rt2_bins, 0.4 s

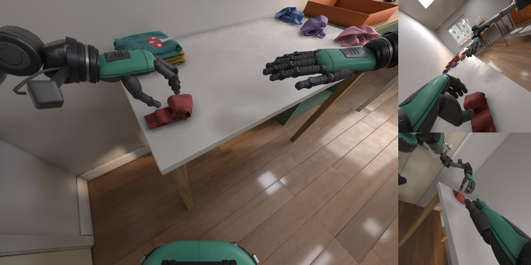R 535 -246 852, 9 37 -93, 6 93 37, 29, tips 56 104 74, 27 143 97, 4 153 102, -18 145 98, -40 123 85. L 517 80 867, 19 -37 -91, -44 80 -42, 40, tips 15 -19 125, 21 -75 125, 4 -75 125, -12 -75 122, -27 -77 110. Base. Head 0 32. Camera 245 0 1087, 59 0 -80, 0 -100 0

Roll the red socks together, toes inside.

0 128 128 128 128 128 128 178 128 128 128 128 128 128 128 128 128 128 128 128 128 128 128 130 122 134 160 145 120 139 128 128 128 128 128 128 128 128 128 128 127 128 128 128 128 128 128 128 128 128
